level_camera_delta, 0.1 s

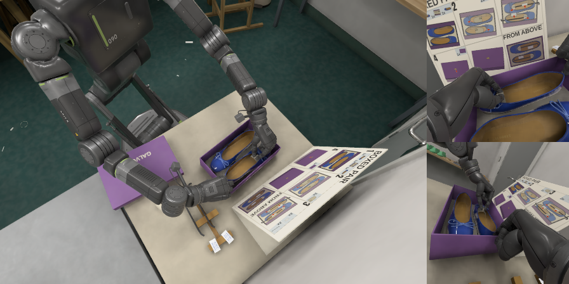R 50 838 226, 34 89 31, 89 -41 18, 0, tips 21 44 80, 17 48 125, 6 43 75, -10 40 66, -22 39 60. L 179 855 337, -20 91 -35, -72 10 68, 0, tips 16 -39 124, 17 -54 126, 6 -45 62, -10 -43 56, -22 -42 51. Base. Camera 902, 1 91 42, 100 -1 0

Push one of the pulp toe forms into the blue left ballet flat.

R501502501500500500500t500500500i500499500m500500500r500500500l500500500 L500500500500500500500t502487495i502514494m500500500r500501501l500500500 B500500500
